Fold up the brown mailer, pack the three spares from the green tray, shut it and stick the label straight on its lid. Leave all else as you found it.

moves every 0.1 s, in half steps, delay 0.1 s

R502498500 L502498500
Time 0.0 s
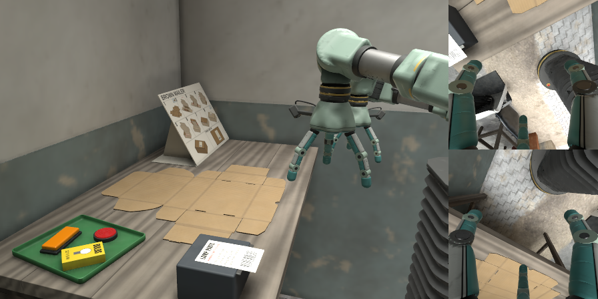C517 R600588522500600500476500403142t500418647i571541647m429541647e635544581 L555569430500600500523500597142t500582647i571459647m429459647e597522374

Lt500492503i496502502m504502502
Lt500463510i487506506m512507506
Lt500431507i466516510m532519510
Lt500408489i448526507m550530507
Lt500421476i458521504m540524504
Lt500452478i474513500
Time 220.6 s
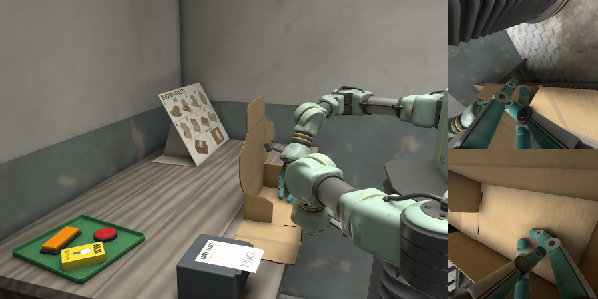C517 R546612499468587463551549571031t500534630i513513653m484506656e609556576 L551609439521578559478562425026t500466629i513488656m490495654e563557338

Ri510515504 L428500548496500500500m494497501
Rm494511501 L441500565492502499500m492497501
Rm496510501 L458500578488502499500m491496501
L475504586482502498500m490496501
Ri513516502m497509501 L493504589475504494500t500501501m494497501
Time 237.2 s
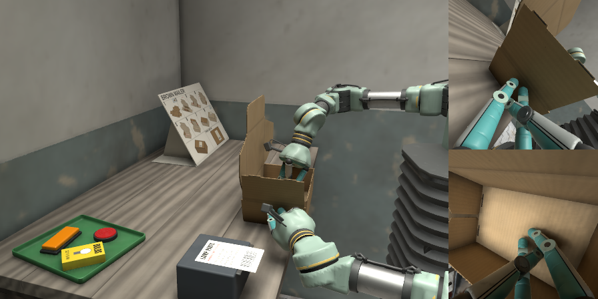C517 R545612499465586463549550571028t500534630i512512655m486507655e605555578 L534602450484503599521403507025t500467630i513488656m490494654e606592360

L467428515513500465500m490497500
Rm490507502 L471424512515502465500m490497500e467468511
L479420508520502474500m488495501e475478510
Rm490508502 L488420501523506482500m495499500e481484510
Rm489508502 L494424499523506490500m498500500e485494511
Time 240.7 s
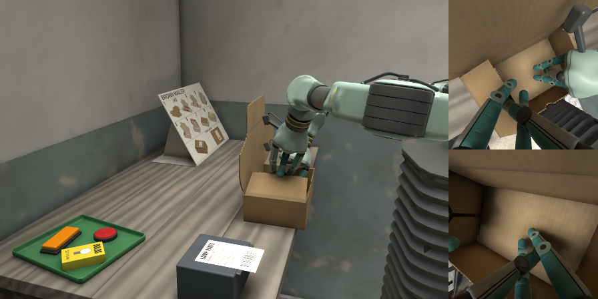C517 R545611499466586463549550571029t500534630i512512656m484507656e605554578 L540590485482593532529474592034t500465629i513485655m482491656e571529400

Ri503523500m498506501 L505562516453500516500t500502502i500501500
Ri502522500m499506500 L500560502473500508500t500503503m501500500
L497558490498500502500i499502500m503501499
Ri503523500m498507501 L495544484512498497500t500503503i499502500m505502499
Ri502524499m495509501 Lt500503503i499502500
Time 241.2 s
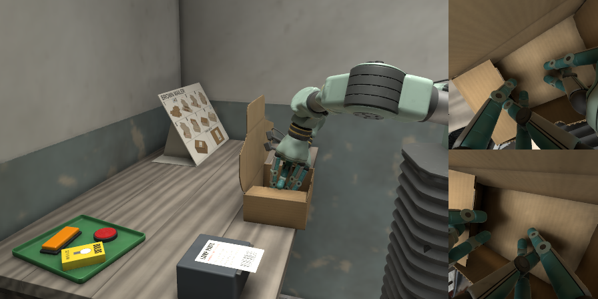C517 R545611499466586462549551571029t500534630i512511656m484507656e605555578 L540602487474596506530502595033t500466630i513485655m482491656e569526417

Rm496510501
Ri505525499m497509501 Lt500503502i500501500
Ri507526500m501507500 L500500500t500502501
Ri504525500m495511501 Lt500501500
Ri506526500 L500490500t500501501
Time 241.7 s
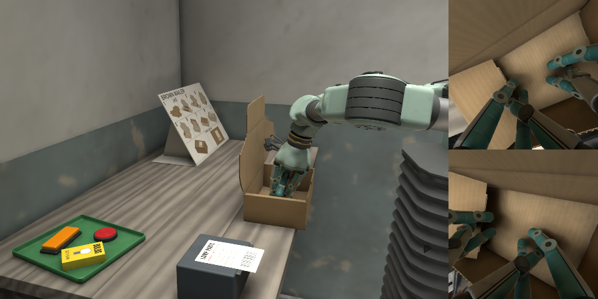C517 R545612499465586463549550571029t500534630i513512654m485507656e605555578 L540605486475596510529497596029t500468631i513487656m485492656e569530413

L500468500498502500500t500502502
Rm493511501 L500448498502502498500
Ri505525501m493511501 L497440488516502495500t500499500
Ri505525501m492511500 L492442477529500490500
Rm492512500 L489446467541500487500t500499499
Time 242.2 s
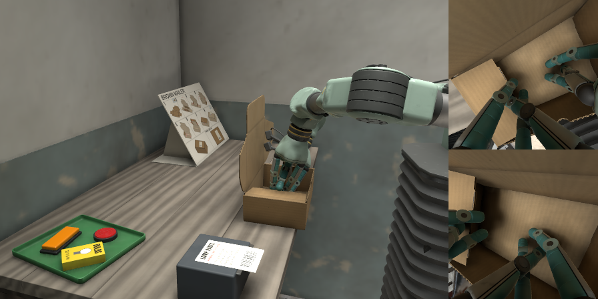C517 R545612499465586463549550571029t500534630i513512654m486507656e605555578 L540599485476596512530496595028t500469632i513488656m485492656e570526412

Ri504525500 L489450463545500486500t500497498
Ri504525500m495510500 L487454459547500486500
Rm495509500 L486458453545500486500t500498498
Ri504524501m496509501 L484462449545500486500
L484460449541500487500
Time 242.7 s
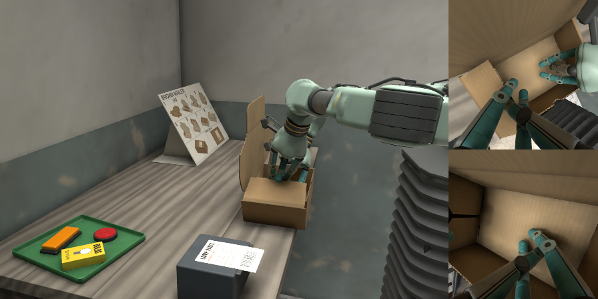C517 R545611499465586463549550571032t500534630i512512655m482510654e605554578 L538589479484590540528465590031t500465629i513488656m485492656e573532390

Ri506525501m497507502 L487450459533500489500t500501501
Ri508526500 L492440471524500494500
Rm497506502 L499430482
Ri508525500m497506503 L506434477t500501501
Rm497505503 L520448452
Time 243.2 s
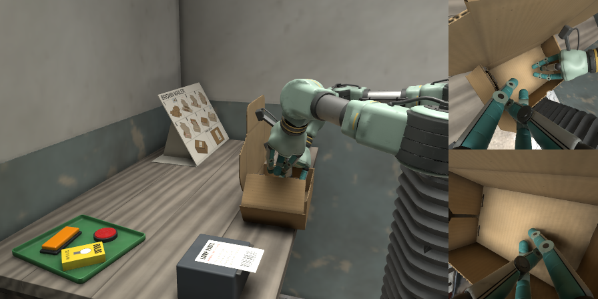C517 R545611499465586463549550571031t500534630i512512655m483511654e605554578 L535578471490580559525445579030t500466629i513488656m485492656e578537377

Rm497505502 L532464423500500498500
Ri506525500m498504502 L540476404
Ri505524500m497505502 L537482411
L525488442
Rm494506502 L512494473
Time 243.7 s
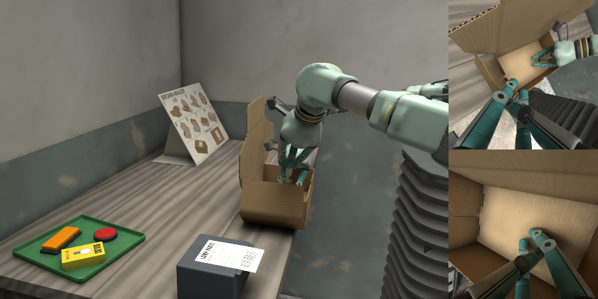C517 R545611499466586463549550571030t500534630i514513655m486509655e605554578 L541570457490580559525444579030t500466630i513488656m485492656e586534364

Rm493506501
Rm498503501 L500500502
Ri504524501m493506501
Ri504524501m493506501
Ri503523501m492507501
